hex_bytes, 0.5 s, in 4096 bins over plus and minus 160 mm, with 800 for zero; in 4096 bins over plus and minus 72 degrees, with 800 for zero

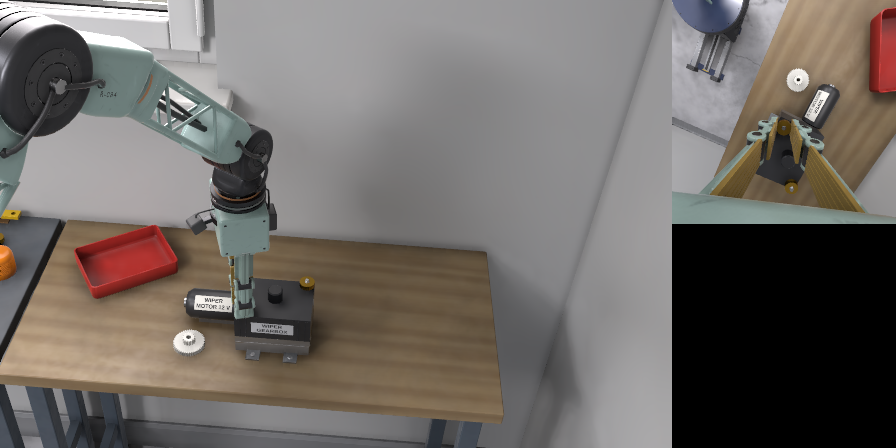R -116 1113 1074, 0 100 0, -25 0 97, 26. Camera 1237, 3 65 76, 100 -5 0

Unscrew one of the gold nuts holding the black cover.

8037FE7FC8007FF530CBB
